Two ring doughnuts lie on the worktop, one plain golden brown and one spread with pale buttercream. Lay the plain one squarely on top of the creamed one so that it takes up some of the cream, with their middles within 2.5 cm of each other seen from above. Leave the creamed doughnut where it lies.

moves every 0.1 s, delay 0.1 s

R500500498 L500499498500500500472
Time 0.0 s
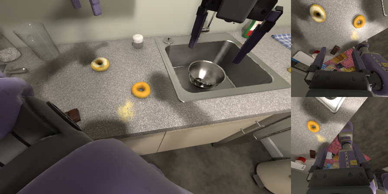C555 R535532293500600500582500442068e561495244 L468527330500600500582500442068e442492281

L505502496
L513506493
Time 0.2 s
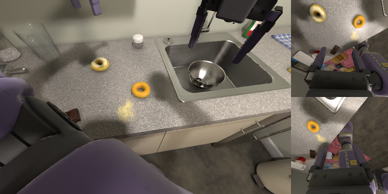C555 R535532293500600500582500442068e561495244 L468527330500600500582500442067e442492281

L522512490e503502506
L531518487e504504509
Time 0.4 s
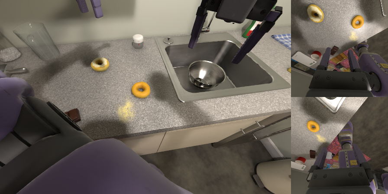C555 R535532293500600500582500442068e562495244 L472529328500600500582500442041e442492281

L535525485e508503510
L537530484e509505514
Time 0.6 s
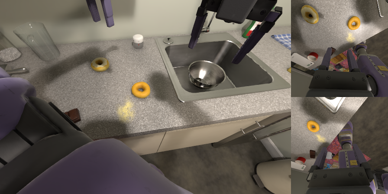C555 R536532293500600500582500442068e562495244 L479534326499600500582501442040e443492283

L535534485e512505516
L532538486e516504516
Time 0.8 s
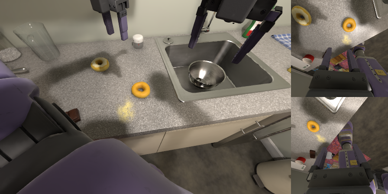C555 R535532293500600500582500442068e561495244 L487541323499600500582501442040e444493285

L529541487e516509519
L526543489e518511520
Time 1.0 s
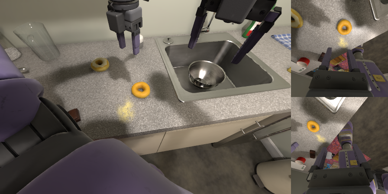C555 R535532293500600500582500442068e561495244 L494550320499600500582501442040e447493288

L522543491e517514521
L517543492e516516520
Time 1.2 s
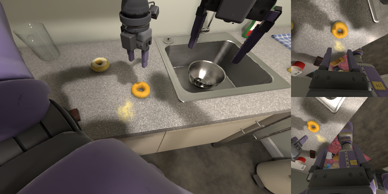C555 R535532293500600500582500442068e561495244 L500560319499600500582501442040e451495292

L511539494e515515517
L507533496e510517515
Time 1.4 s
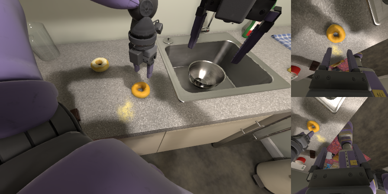C555 R535532293500600500582500442068e561495244 L503570317499600500582501442040e455499296

L504526497e505516512
L501519497
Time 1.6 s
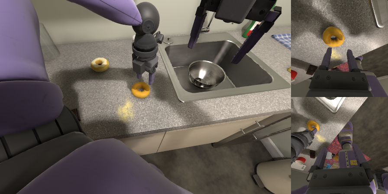C555 R535532293500600500582500442068e561495244 L504577317499600500582500442040e457502299

L500511498
hold
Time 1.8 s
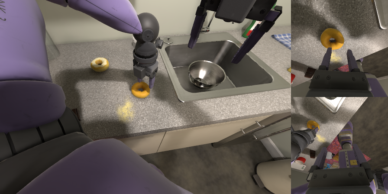C555 R535532293500600500582500442068e561495244 L504580317500600500582500442040e458504301

hold
hold
hold
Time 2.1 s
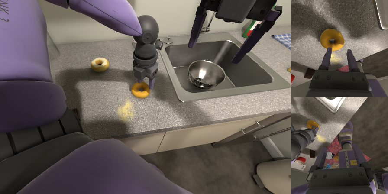C555 R535532293500600500582500442068e561495244 L504581317500600500582500442040e458505301

L500499498
L500499497
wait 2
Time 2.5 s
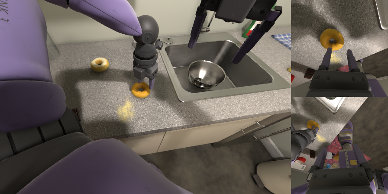C555 R535532293500600500582500442068e561495244 L504581317500600500582500442040e458505301

L500500498
L500506498
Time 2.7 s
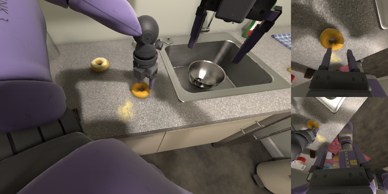C555 R535532293500600500582500442068e561495244 L504581316500600500582500442040e458505301

L499513499
L499516499
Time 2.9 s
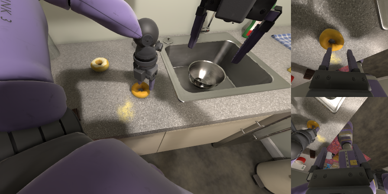C555 R535532293500600500582500442068e561495244 L504583316500600500582500442040e458505302

L499516499
L500514499
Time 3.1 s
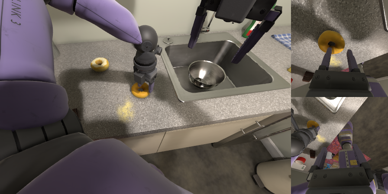C555 R535532293500600500582500442068e561495244 L504587317500600500582500442040e459506303

L500512498
L500510498
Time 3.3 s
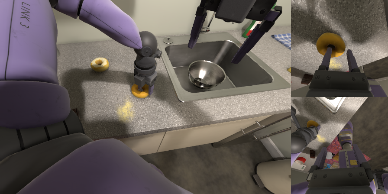C555 R535532293500600500582500442068e561495244 L504590317500600500582500442040e461508304

L500509498
L500509498
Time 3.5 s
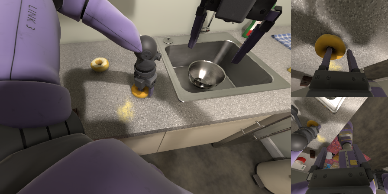C555 R535532293500600500582500442068e561495244 L504592317500600500582500442040e462509304

L500508498
hold
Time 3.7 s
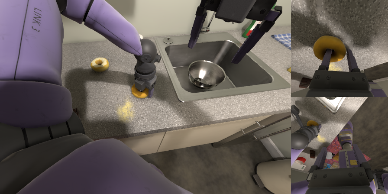C555 R535532293500600500582500442068e561495244 L504594317500600500582500442040e462510305

hold
hold
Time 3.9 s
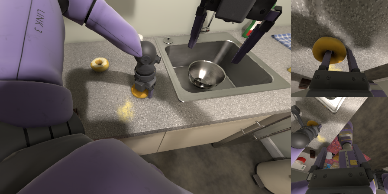C555 R535532293500600500582500442068e561495244 L504595316500600500582500442040e463510305

L500499498501500500477
hold
hold
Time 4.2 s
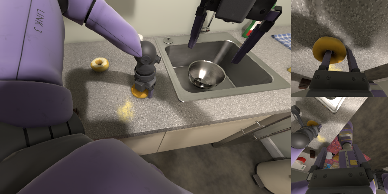C555 R535532293500600500582500442068e561495244 L504595316500600500582500442040e463510305

hold
hold
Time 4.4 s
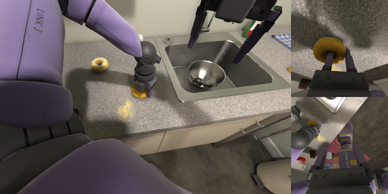C555 R535532293500600500582500442068e561495244 L504595316500600501582500442022e463510305

hold
L500497499
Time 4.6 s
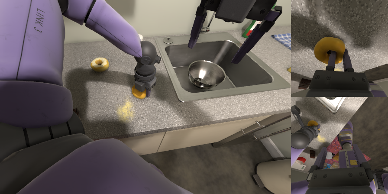C555 R535532293500600500582500442068e561495244 L504595316500600501582500442018e463510305

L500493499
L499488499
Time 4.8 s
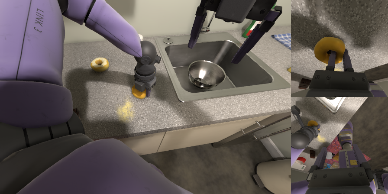C555 R535532293500600500582500442068e561495244 L504595317500600500582500442018e463510305

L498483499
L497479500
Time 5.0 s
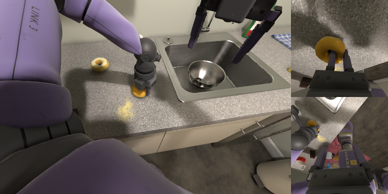C555 R535532293500600500582500442068e561495244 L504592317500600501582500442018e462509304

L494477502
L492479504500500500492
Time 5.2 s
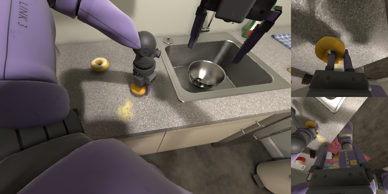C555 R535532293500600500582500442068e561495244 L503588317500600501582500442021e459507303

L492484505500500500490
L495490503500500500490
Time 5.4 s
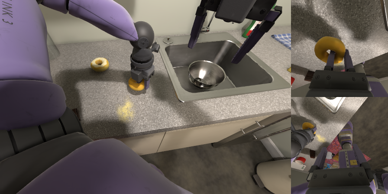C555 R535532293500600500582500442068e561495244 L501583318500600501582500442023e456506302

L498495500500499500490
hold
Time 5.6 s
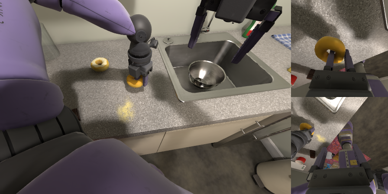C555 R535532293500600500582500442068e561495244 L500581319501600500582500442025e454506301

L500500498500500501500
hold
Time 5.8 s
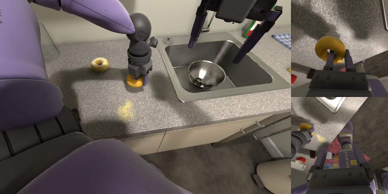C555 R535532293500600500582500442068e561495244 L500580320501600500582500443025e454506301

hold
hold
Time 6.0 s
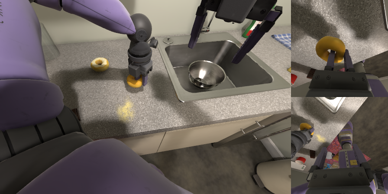C555 R535532293500600500582500442068e561495244 L500581319500600500582500443016e454506301

hold
hold
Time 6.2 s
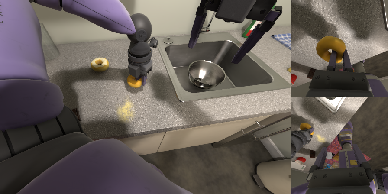C555 R535532293500600500582500442068e561495244 L500581319500600500582500443015e454506301

hold
L494498503500500500503
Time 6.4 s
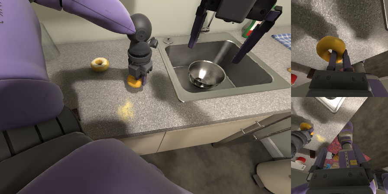C555 R535532293500600500582500442068e561495244 L500581319500600500582500443015e454506301

L487496508
L479494514
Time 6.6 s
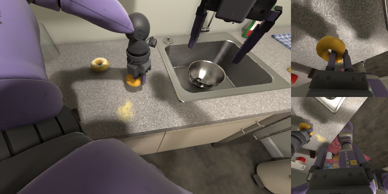C555 R535532293500600500582500442068e561495244 L498580321500600500582500443019e453506301

L473494519500500500497
L467494524
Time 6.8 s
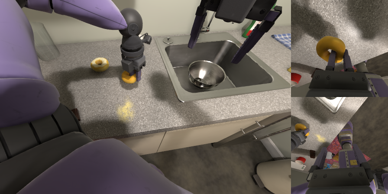C555 R535532293500600500582500442068e561495244 L493579325500600500582500443019e449508300

L463493528
L461494529501500501500
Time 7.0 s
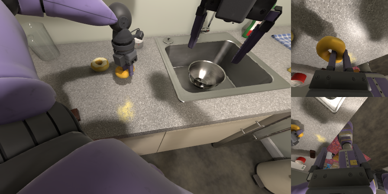C555 R535532293500600500582500442068e561495244 L486578331501600499582499443017e444510298

L460496529
L460497529
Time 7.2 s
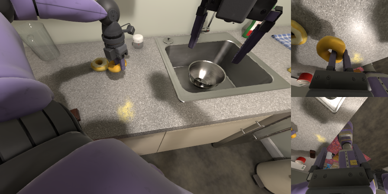C555 R535532293500600500582500442068e561495244 L477577337501600500582499442017e441513297

L460498529
L462501527
